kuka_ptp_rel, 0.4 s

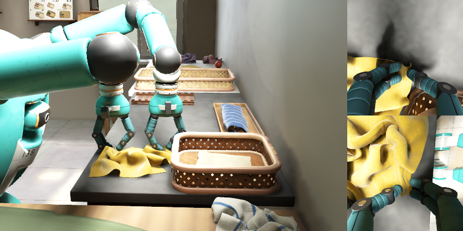R joints 127 42 -83 122 96 -81 -72, 352 10 14, 1 0 -100, -100 1 -1, 12, tips 0 -13 142, 12 15 144, -12 15 144. L joints 141 45 -107 99 -66 66 86, 488 21 15, -3 -1 -100, 98 22 -3, 8, tips 0 12 142, 12 -15 144, -12 -13 144. Torso joints 332. Base. Camera 554 -991 391, -4 96 -27, 100 4 0

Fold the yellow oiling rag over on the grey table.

R: PTP_REL {A1 0.05, A2 -0.05, A3 0.08, A4 0.67, A5 -0.04, A6 0.01, A7 0.74}
R: GRIP(0.0)
R: SET_thumb({thumb_x 0.0, thumb_y 7.8, thumb_z -1.6})
R: SET_index({index_x 0.0, index_y -7.3, index_z -1.3})
R: SET_middle({middle_x 0.0, middle_y -7.4, middle_z -1.3})
L: PTP_REL {A1 -0.16, A2 0.10, A3 0.07, A4 -0.59, A5 0.08, A6 0.27, A7 -0.64}
L: GRIP(0.3)
L: SET_thumb({thumb_x 0.0, thumb_y -2.0, thumb_z 0.8})
L: SET_index({index_x 0.0, index_y 3.0, index_z -0.3})
L: SET_middle({middle_x 0.0, middle_y 3.1, middle_z 0.1})
